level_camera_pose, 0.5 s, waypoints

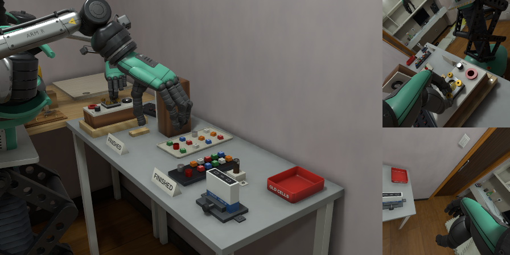R -67 302 766, 1 100 -1, 98 -1 -19, 60, tips 15 9 124, 21 84 125, 4 84 125, -12 85 122, -27 87 109. L -322 530 1615, 0 100 -1, -31 1 95, 11, tips 15 -31 124, 24 -57 126, 6 -57 126, -10 -40 66, -21 -39 60. Base. Camera 645, -1 39 92, 100 3 0
R483576441501600499598499481060t500500500i500500500m500500500r500500500l500500500 L419633654500600499469501595011t500500500i500500500m500500500r500500500l500500500 B500500500

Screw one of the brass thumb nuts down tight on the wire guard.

R483575442501600499598499481060t500499500 L419633654500600500486500599000t502480493i498509496m499507495r500500495l501499495
